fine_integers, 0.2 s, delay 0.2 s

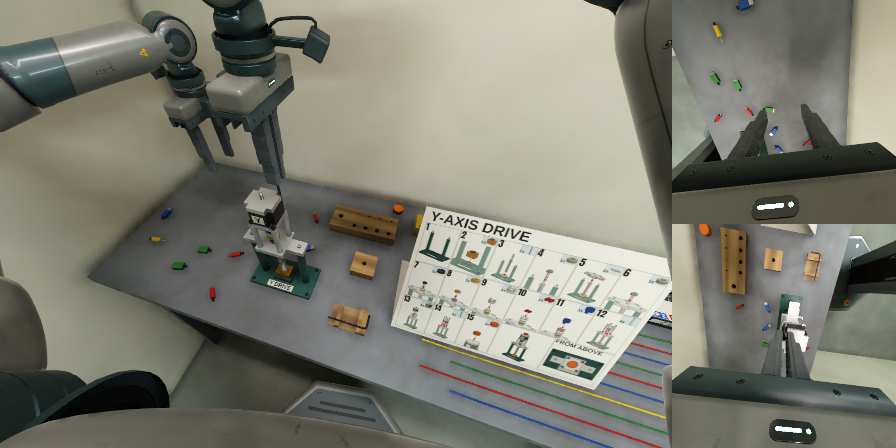R 456 170 1119, 0 1 -100, -99 16 0, 7. L 624 392 1006, -1 0 -100, 99 -16 0, 60. Base. Head 9 50. Camera 132 15 1397, 63 10 -77, 15 -99 0
45629,17022,111888,-20332,23841,99,743,62448,39199,100647,-23940,-20326,97,6044,0,0,0,1513,8721

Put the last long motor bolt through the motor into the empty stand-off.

45662,17028,111260,-20329,23845,108,679,62440,39199,100642,-23939,-20324,94,6044,5,4,-1,1513,8697
